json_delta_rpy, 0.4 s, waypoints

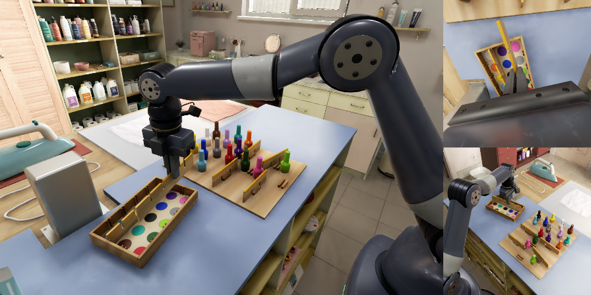R 600 190 129, 0 -4 -100, -97 -24 1, 3. Base. Camera 205 499 492, 53 -68 -51, -78 -63 2

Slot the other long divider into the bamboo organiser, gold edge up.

{"arm": {"position": {"x": 9.3, "y": 40.7, "z": -29.1}, "rotation": {"roll": 0.1, "pitch": -0.3, "yaw": 0.1}, "grip": 0.00}, "base": {"forward": 0.0, "left": 0.2, "turn_left": 0.0}}
